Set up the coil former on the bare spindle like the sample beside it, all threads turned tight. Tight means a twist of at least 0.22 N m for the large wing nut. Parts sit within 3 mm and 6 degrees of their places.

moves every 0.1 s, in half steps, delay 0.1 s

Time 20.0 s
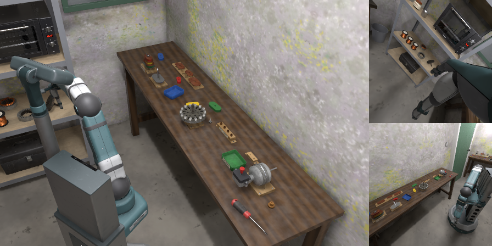C538 R334749611500600500444500583096t515488623i521606624m504606625e403689517

hold
Rm500498500
Ri498500500m500481499
Ri496500500m500456485
Ri495500500m501445462
Rm502458456
Ri498500500m502481468
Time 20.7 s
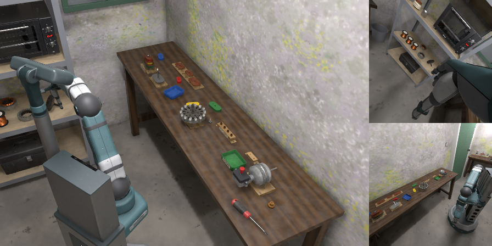C538 R334750611500600500444500583077t515488623i517605624m505554600e403689517

Rm501495486
Rm501499493
Rt500501500i499499500m500500495
R519500517500506500500t500511501i499489501m500500497
R548502542499514501500t500514501
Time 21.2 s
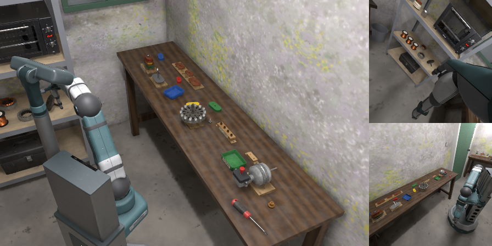C538 R334750611500600500444500583070t515489623i515604624m506544575e403689517

R579504565499522504500t500515501i500486501
R600506577499528504500t500503500i500497500
R616506581499530504500t500510501i501489501m500500498
R623508579500530503500t500504500i500496500m500500499
R628508576502532504500t500512500i500490500m500500499
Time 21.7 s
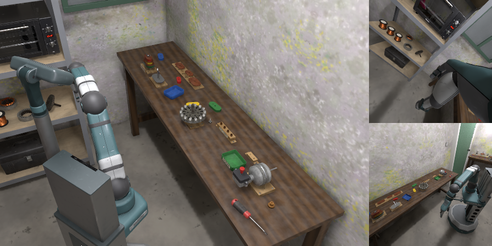C538 R357751629497600499464500593045t515505625i515587626m506544574e408691523

R632506568502532504500t500500499i500501499m500500501
R636508561500530503500t500508500i500491500m500500499
R638508555500530503500t500496500i500503500m500500501
R639508548500530503500i500503500
R641508542502530504500
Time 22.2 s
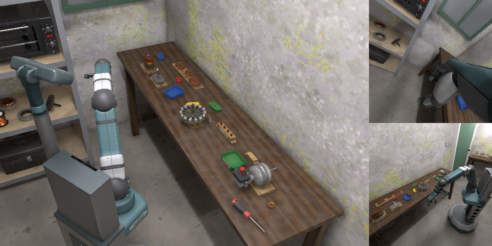C538 R391753646492600500492499600037t515511625i515582626m506544574e416693530

R642508535502530504500
R646508528502530504500
R646508522502530504500
R648508516502530504500
R648508508500528503500
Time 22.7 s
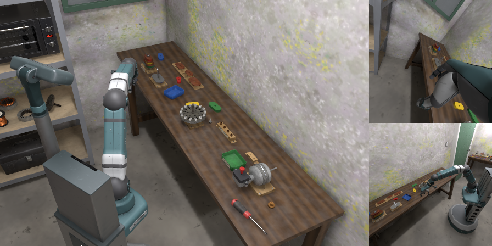C538 R427755654489599504520499598042t515508625i515586625m506544574e426695534

R647510502501528501500
R646508495503528503500
R647508488503528503500
R646510482503528503500
R646510477502528504500
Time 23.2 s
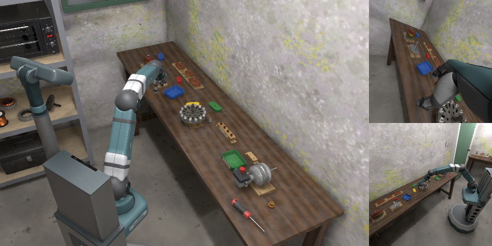C538 R465758653487599508544498590042t515507625i515586625m506544574e438698536

R643508468502528504500
R642510463503528503500
R640508456503528503500
R640510450503528503500
R634510445503528503500
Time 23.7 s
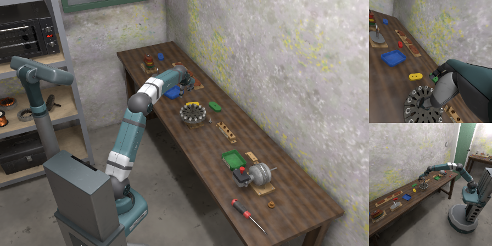C538 R501760645487598514566499575042t515507625i515586625m506544574e450701535

R634510439503528503500
R630508434503526503500
R629510430503526503500
R624510423504526501500
R621510417504528501500
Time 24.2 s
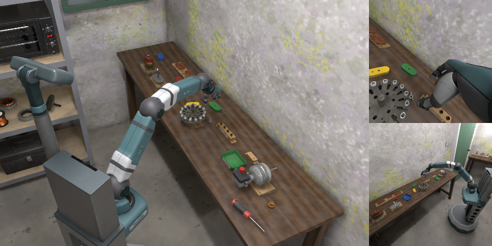C538 R535763629488597519583499556042t515507625i515586625m506544574e462704532

R616510413503526503500
R613510408501526501500
R607508405504526501500
R600510404504526501500
R584508414503522500500
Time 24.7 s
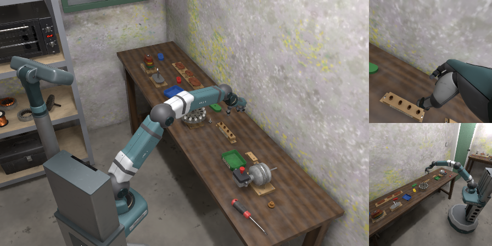C538 R564765606492596525594499534042t515507625i515586625m506544574e473707525

R566506428501516501500
R542502452500510500500
R519502479
hold
hold
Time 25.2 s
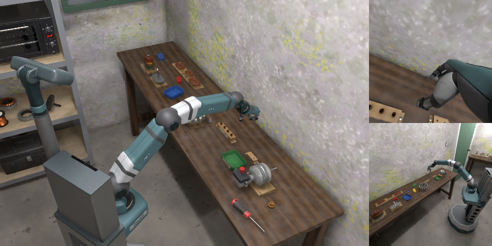C538 R576766594494596527597499524042t515507625i515586625m506544574e479709520

hold
B504500505
B513500519
R500502503 B526501537
R500504506500500500500 B537502553
R499504504 B544502562
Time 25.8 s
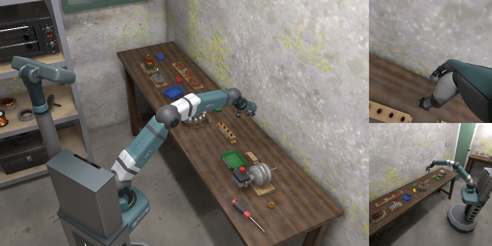C538 R572766606493596527596499529042t515507625i515586625m506544574e479709528

B546503564
B544502561
B536502550
B525501535
B512500518
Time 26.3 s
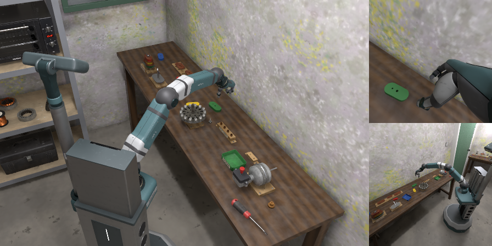C538 R551767657487596524587499549042t515507625i515586625m506544574e476709560

R500496497 B507500504
R501498496 B509500499
R501500501 B511500499
hold
hold
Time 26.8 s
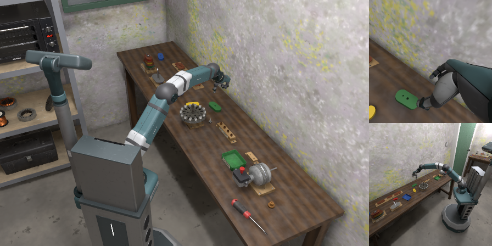C538 R548767666487596524586499552042t515507625i515586625m506544574e476709567

hold
hold
hold
hold
R495530506
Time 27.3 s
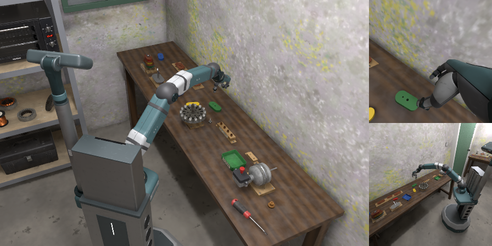C538 R548766666487596524586499552042t515507625i515586625m506544574e476709567

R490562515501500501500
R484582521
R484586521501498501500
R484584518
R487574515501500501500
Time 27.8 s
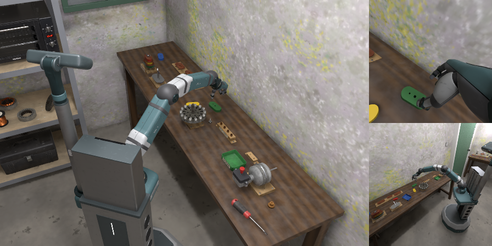C538 R545782670485596525585499552042t515507625i515586625m506544574e477713571

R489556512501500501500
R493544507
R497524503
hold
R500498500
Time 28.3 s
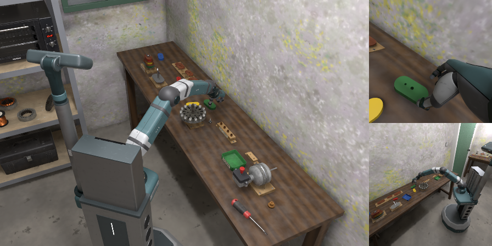C538 R542796673484596525585500553042t515507625i515586625m506544574e478717574

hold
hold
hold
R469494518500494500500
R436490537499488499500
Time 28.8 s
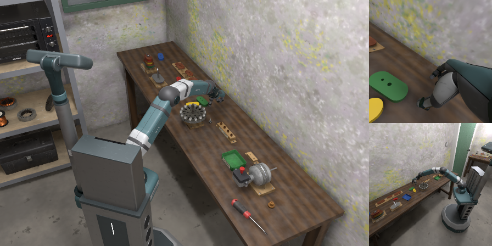C538 R542796673484596525585500553042t515507625i515586625m506544574e478717574

R412486548499482499500
R403484550499482499500
R397484548499480499500
R392484546499480499500
R392484544499480499500
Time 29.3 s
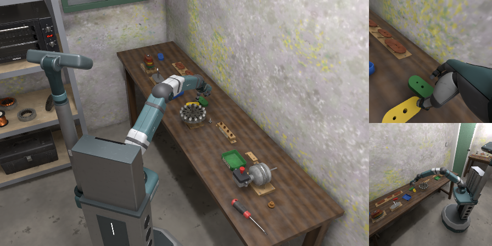C538 R521792684482596522576500565042t515507625i515586625m506544574e470715578

R391484539499480499500
R389484535499480499500
R389484532500480500500
R386484530500480500500
R385484524499480499500
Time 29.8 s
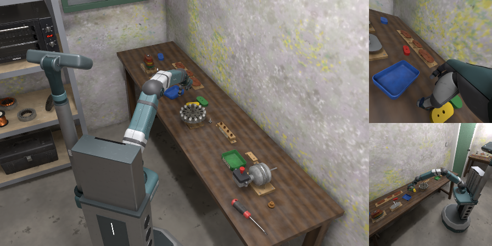C538 R492788693480596517563499578042t515507625i515586625m506544574e459712580

R385484521499480499500
R383484517499480499500
R385484513499480499500
R384482510499480499500
R384482507500480500500
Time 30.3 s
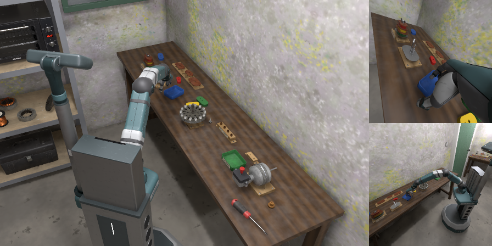C538 R463784698479597512548500588042t515507625i515586625m506544574e448709581

R383484503500480500500
R382486497499480499500
R383484493499480499500
R385482492499480499500
R384482486501480499500
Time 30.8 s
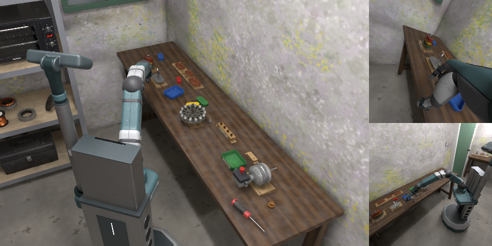C538 R433780698478597507531500595042t515507625i515586625m506544574e437707580

R385486482501480499500
R385484479499480499500
R385482476499480499500
R386484472500478497500
R387484467500478497500
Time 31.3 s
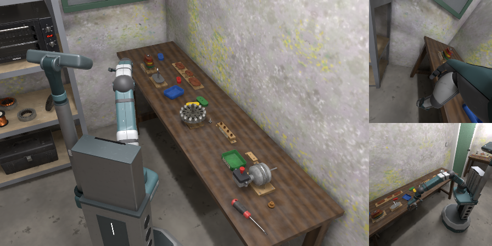C538 R403775693479598503512500599042t515507625i515586625m506544574e427705577

R392484466499480499500
R403484465500482500500
R421488468500486500500
R455492482500492500500
R481498494
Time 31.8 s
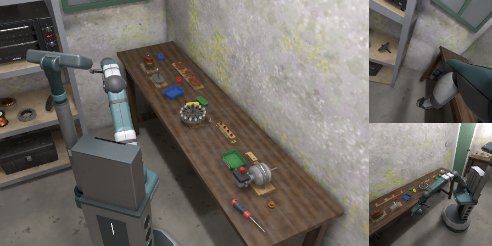C538 R378772684481598500495499600042t515507625i515586625m506544574e419703573

R496500499
hold
B499500499
B495500493
B486500481
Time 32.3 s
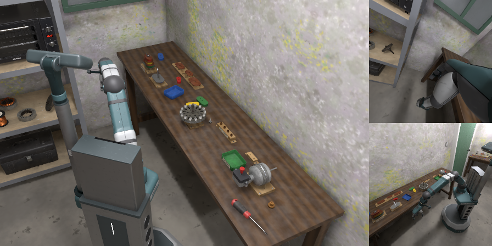C538 R376771684481598499494500600042t515507625i515586625m506544574e418703573

R501498499 B476501467
R503498497 B467501454
R503498500 B458502444
B451503435
R501498499 B447504427
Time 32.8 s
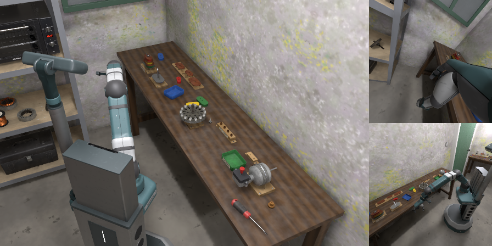C538 R395772677481598502507500600042t515507625i515586625m506544574e422703561

B445504425
R503500500 B443504425
B444504426
B447504428
B452503436
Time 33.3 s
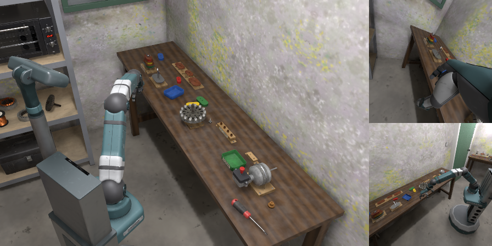C538 R432771653482598507534499594042t515507625i515586625m506544574e426703535

R500502503 B458502445
B466502455
R500500500 B475501466
R501502501 B485501480
R499502501 B496501492
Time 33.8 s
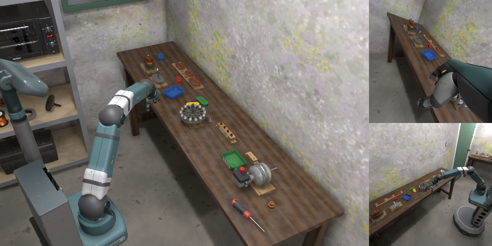C538 R453771631484598510552499586042t515507625i515586625m506544574e424703516

R499502501 B507501498
B518501497
B529500494
B539500491
B548500490
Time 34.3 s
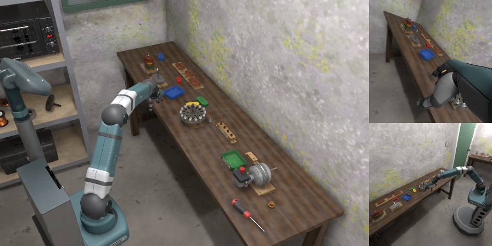C538 R458771634484598511552499585042t515507625i515586625m506544574e429703519

B556500490
B561500490
B566499490
B568499489
B569499490
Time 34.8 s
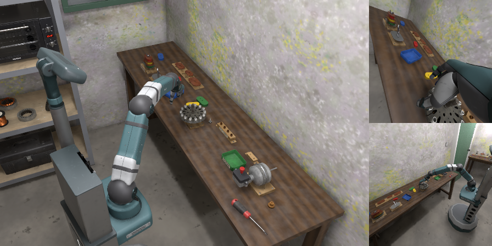C538 R487771650484598511555499584042t515507625i515586625m506544574e455703536

B567499492
B564499492
B559499493
B552500494
B544500495
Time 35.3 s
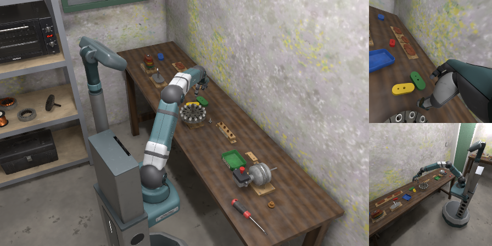C538 R521772668484598511558500582042t515507625i515586625m506544574e485703555

B535500495
B524500496
B513500499
hold
hold
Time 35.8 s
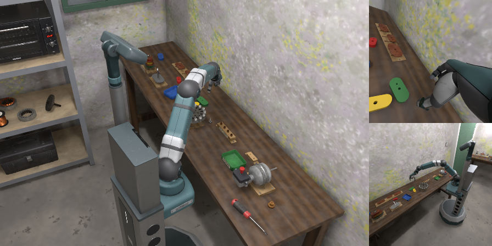C538 R538772676484598512559500581042t515507625i515586625m506544574e500703564

hold
hold
hold
hold
hold
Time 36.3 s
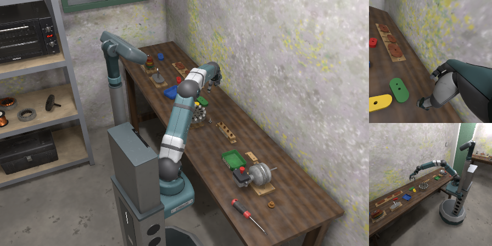C538 R537771676485598512559500581042t515507625i515586625m506544574e500703564

hold
R530496478500506500500
R558490455500512500500
R577486437501518501500
R582486431501520501500
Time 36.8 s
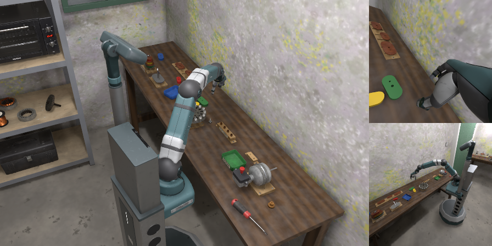C538 R545770670485598513563499578042t515507625i515586625m506544574e501701561

R585486425500520500500
R584486422500520500500
R580486419500520500500
R578486414500520500500
R575486412500520500500
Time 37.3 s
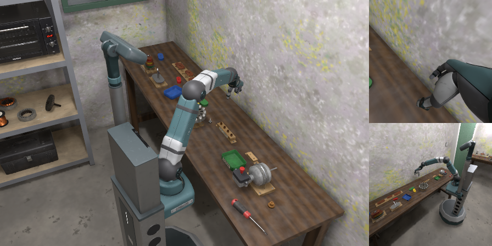C538 R566767651487598517576499565042t515507625i515586625m506544574e505695550

R572486409500520500500
R568486408500520500500
R565484405501522501500
R562484403501522501500
R559486400500522500500
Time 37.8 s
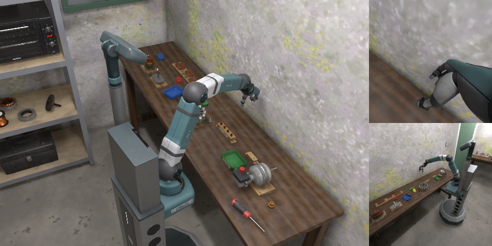C538 R584763627490597520587499549042t515507625i515586625m506544574e506690539

R556488397500522500500
R554488396500522500500
R552490396500522500500
R550492395500522500500
R549496394500522500500
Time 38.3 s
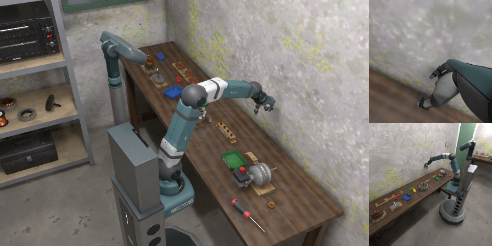C538 R597760601494597523595499530042t515507625i515586625m506544574e505686529

R547496392500524500500
R543498391501524499500
R540498388501524499500
R535500387500524500500
R533500387500524500500
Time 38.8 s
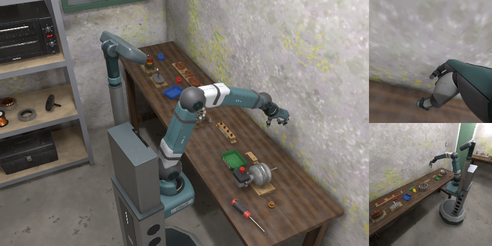C538 R609759573499597526600498509042t515507625i515586625m506544574e503684521

R528500386500524500500
R524500385500524500500
R517500384500524500500
R513500383501526499500
R508500382501526499500
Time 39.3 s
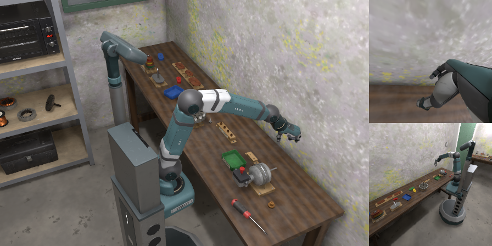C538 R615759545505596526599499487042t515507625i515586625m506544574e501683515

R503500382500526500500
R497502383500524500500
R494500383500524500500
R488500383501526499500
R483500383501526499500
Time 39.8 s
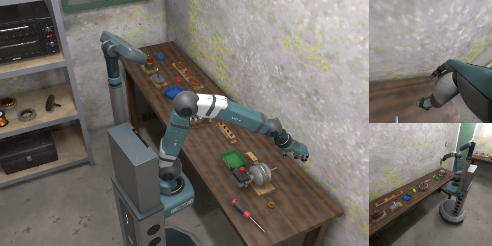C538 R615759515512596526593498464042t515507625i515586625m506544574e497682510

R476500385500526500500
R472500384500526500500
R466500387500526500500
R460500388500526500500
R458500391501526499500
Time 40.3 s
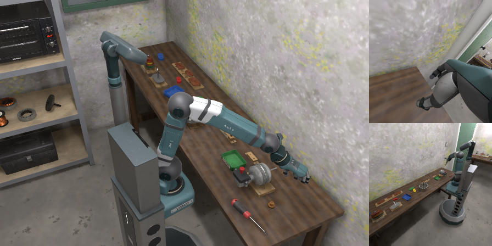C538 R608759486518595524582498443042t515507625i515586625m506544574e492681507

R452500391501528499500
R448500393500526500500
R444500394500526500500
R443502396501528499500
R441500397500528497500
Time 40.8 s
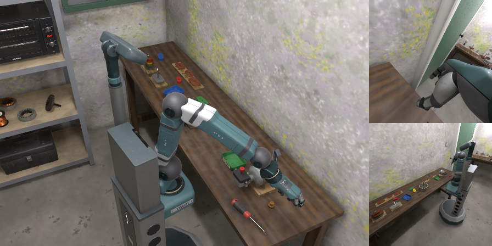C538 R595759459525595520566498424042t515507625i515586625m506544574e487680506

R438500398499528499500
R437500399500528500500
R436500401500528500500
R433500404500528500500
R429500405499528499500
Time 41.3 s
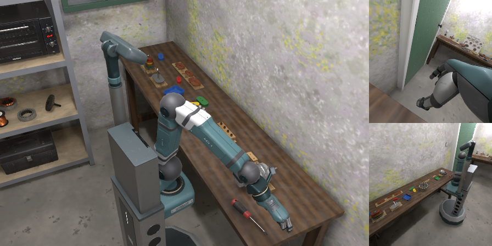C538 R580759434531594514544498410042t515507625i515586625m506544574e485680505

R425500407499528499500
R421500411499528499500
R417500416500528500500
R413500420500528500500
R410500426499526499500
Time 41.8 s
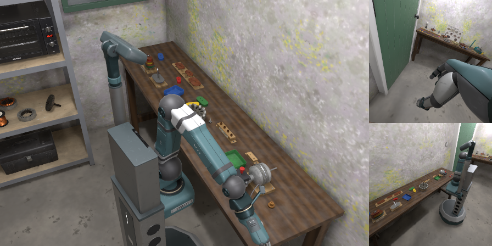C538 R561759411535594506521498402042t515507625i515586625m506544574e484680502

R417500437499524499500
R430500449500520500500
R457500470500512500500
hold
R494500498
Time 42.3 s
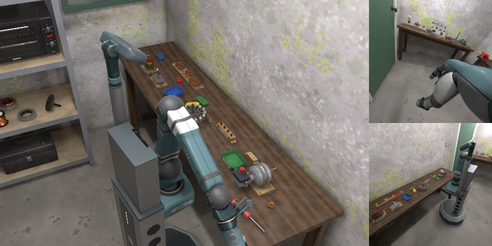C538 R545759399537593500504498400042t515507625i515586625m506544574e483680501

hold
hold
hold
B499500502
B496500509
B491500519
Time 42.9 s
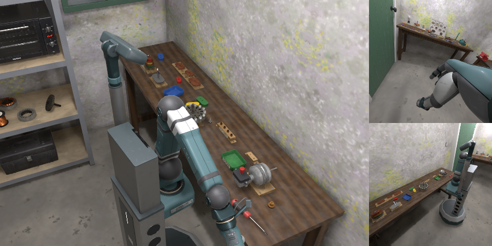C538 R545759399536593500504498400042t515507625i515586625m506544574e483680501

B486500530
R500500500 B481499540
B477499550
B473499557
R500500500 B470498564
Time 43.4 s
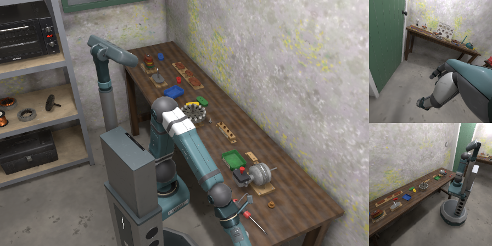C538 R550759404536593504516498401042t515507625i515586625m506544574e476680498

R501500501 B467498571
B465497575
B463497578
B462497582
B461497582
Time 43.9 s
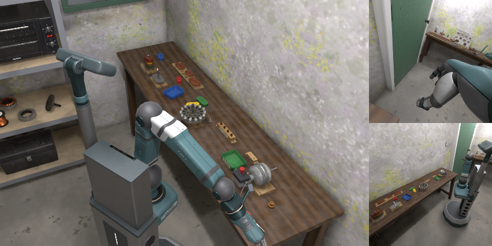C538 R559759418534593513541498409042t515507625i515586625m506544574e463680490

B461497582
B462497580
B463497578
B466497573
B468497568
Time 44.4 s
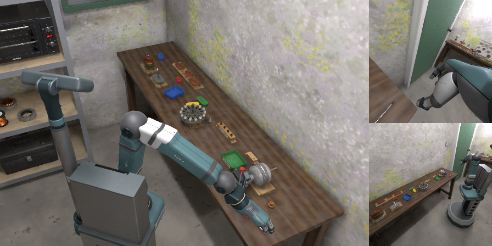C538 R564759436528593523566498425042t515507625i515586625m506544574e452680476

B471498561
B474498553
B478498546
R500500500 B482499537
B487499527
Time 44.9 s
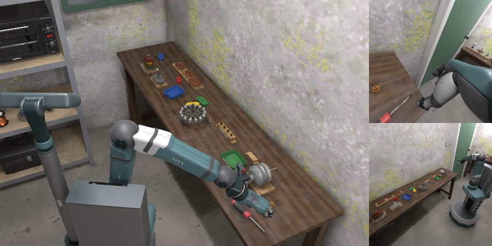C538 R565759450523593529581498442042t515507625i515586625m506544574e446680464

B491499518
B496499509
R500500500 B502499503
B509499504
B516499507
